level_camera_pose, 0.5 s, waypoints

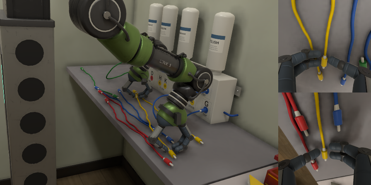R 131 430 703, 8 99 -11, 95 -4 32, 18, tips 0 -18 128, 12 17 130, -12 17 130. L 27 430 1135, 1 99 13, -98 4 -22, 14, tips 0 15 127, 12 -16 129, -12 -16 129. Base. Camera 436, 3 34 94, 100 -9 0
R533608426508599489595496532018t500500500i500500500m500500500 L507608534501599513402504478014t500500500i500500500m500500500 B500500500

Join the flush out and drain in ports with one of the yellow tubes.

R533609426508599489595496532019t500501502i500499501m500499501 L506609534501599513402504478016t500500503i500502501m500501501
